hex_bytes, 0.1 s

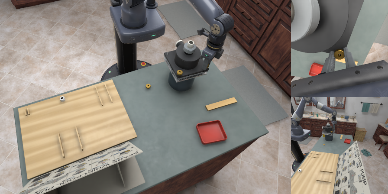R 310 748 681, 0 100 0, 60 0 80, 25. Base. Camera 1782, 3 83 55, 100 -3 0

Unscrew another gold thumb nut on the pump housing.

8008008007FC800745FFF800800800
